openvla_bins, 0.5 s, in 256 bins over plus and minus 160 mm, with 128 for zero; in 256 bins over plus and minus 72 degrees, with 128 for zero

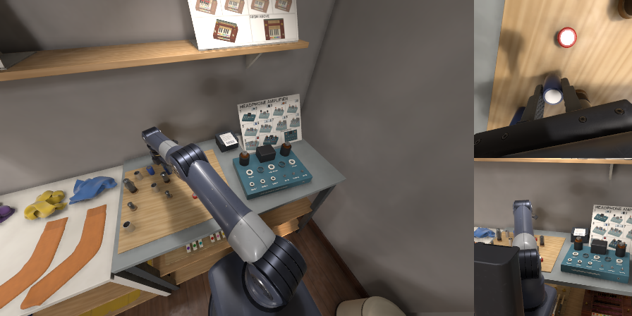R -376 59 880, 0 70 71, 86 36 -35, 29. Base. Camera 1567, 0 -70 -72

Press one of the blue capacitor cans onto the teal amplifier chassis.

138 100 97 128 127 127 42 128 128 128
